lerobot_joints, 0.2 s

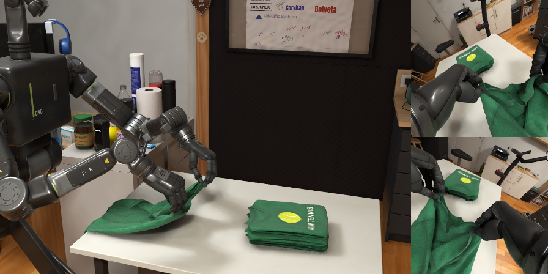R joints 43 27 -41 96 30 -69 48, 572 -108 927, 9 29 -95, 100 -1 9, 1, tips 14 36 125, 21 51 126, 2 52 127, -13 47 122, -27 49 109. L joints 46 12 -39 86 21 -73 44, 598 34 936, 9 -27 -96, -100 1 -9, 0, tips 17 -48 121, 22 -59 126, 5 -54 124, -13 -51 122, -27 -53 110. Torso joints 336. Base. Camera 1024 -1210 1531, -30 90 -32, 95 32 0
{"right_j1.pos": 42.8, "right_j2.pos": 26.8, "right_j3.pos": -40.7, "right_j4.pos": 96.0, "right_j5.pos": 30.0, "right_j6.pos": -69.0, "right_j7.pos": 47.9, "right_grip.pos": 1, "right_thumb_x.pos": 14.1, "right_thumb_y.pos": 35.7, "right_thumb_z.pos": 125.4, "right_index_x.pos": 20.9, "right_index_y.pos": 50.8, "right_index_z.pos": 125.8, "right_middle_x.pos": 2.2, "right_middle_y.pos": 52.4, "right_middle_z.pos": 127.0, "right_ring_x.pos": -12.9, "right_ring_y.pos": 47.2, "right_ring_z.pos": 121.5, "right_little_x.pos": -27.2, "right_little_y.pos": 49.0, "right_little_z.pos": 108.7, "left_j1.pos": 46.1, "left_j2.pos": 12.1, "left_j3.pos": -38.9, "left_j4.pos": 86.1, "left_j5.pos": 21.4, "left_j6.pos": -72.5, "left_j7.pos": 44.2, "left_grip.pos": 0, "left_thumb_x.pos": 17.4, "left_thumb_y.pos": -47.8, "left_thumb_z.pos": 120.6, "left_index_x.pos": 22.2, "left_index_y.pos": -59.0, "left_index_z.pos": 125.8, "left_middle_x.pos": 4.5, "left_middle_y.pos": -54.3, "left_middle_z.pos": 123.8, "left_ring_x.pos": -12.8, "left_ring_y.pos": -51.5, "left_ring_z.pos": 121.5, "left_little_x.pos": -27.2, "left_little_y.pos": -53.1, "left_little_z.pos": 109.6, "t1.pos": 336.1, "forward.pos": 0.0, "left.pos": 0.0, "turn_left.pos": 0.0}

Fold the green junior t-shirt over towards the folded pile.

{"right_j1.pos": 42.1, "right_j2.pos": 27.8, "right_j3.pos": -42.1, "right_j4.pos": 99.4, "right_j5.pos": 29.2, "right_j6.pos": -70.1, "right_j7.pos": 50.5, "right_grip.pos": 0, "right_thumb_x.pos": 19.5, "right_thumb_y.pos": 71.9, "right_thumb_z.pos": 108.5, "right_index_x.pos": 19.0, "right_index_y.pos": 30.9, "right_index_z.pos": 116.5, "right_middle_x.pos": 4.5, "right_middle_y.pos": 40.6, "right_middle_z.pos": 120.9, "right_ring_x.pos": -12.9, "right_ring_y.pos": 47.1, "right_ring_z.pos": 121.5, "right_little_x.pos": -27.0, "right_little_y.pos": 49.8, "right_little_z.pos": 108.7, "left_j1.pos": 44.3, "left_j2.pos": 13.7, "left_j3.pos": -38.5, "left_j4.pos": 90.1, "left_j5.pos": 21.5, "left_j6.pos": -74.2, "left_j7.pos": 44.8, "left_grip.pos": 0, "left_thumb_x.pos": 19.0, "left_thumb_y.pos": -65.7, "left_thumb_z.pos": 111.3, "left_index_x.pos": 20.1, "left_index_y.pos": -41.0, "left_index_z.pos": 118.3, "left_middle_x.pos": 4.8, "left_middle_y.pos": -48.8, "left_middle_z.pos": 121.0, "left_ring_x.pos": -12.8, "left_ring_y.pos": -52.0, "left_ring_z.pos": 121.5, "left_little_x.pos": -27.1, "left_little_y.pos": -53.1, "left_little_z.pos": 109.6, "t1.pos": 336.0, "forward.pos": 12.4, "left.pos": -5.1, "turn_left.pos": 0.0}
